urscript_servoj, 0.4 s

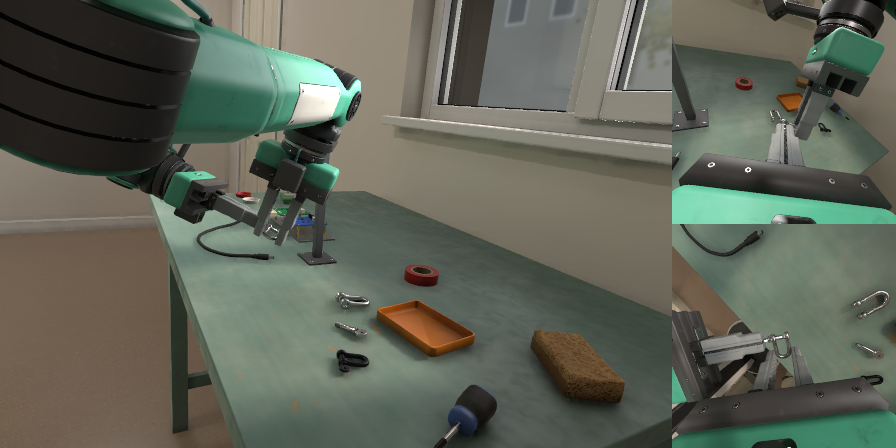R joints 68 31 -69 71 -92 94 -8, 670 -196 117, -22 23 -95, 67 -67 -32, 23. L joints 63 15 -91 89 -1 -32 80, 667 -152 124, 66 -66 -35, -67 -73 13, 2. Torso joints 677. Camera 356 -724 301, 61 75 -26, 78 -62 8
servoj([1.1901, 0.5478, -1.2102, 1.2313, -1.6079, 1.6473, -0.1438]) # right
rq_move(202) # right
servoj([1.1001, 0.2675, -1.5849, 1.5572, -0.0104, -0.5633, 1.3926]) # left
rq_move(251) # left
set_torso([0.677])

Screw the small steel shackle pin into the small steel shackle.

servoj([1.1888, 0.5482, -1.2099, 1.2294, -1.6059, 1.6490, -0.1467]) # right
rq_move(255) # right
servoj([1.3644, 0.2163, -1.9353, 1.5539, -0.1754, -0.5930, 0.9387]) # left
rq_move(255) # left
set_torso([0.678])
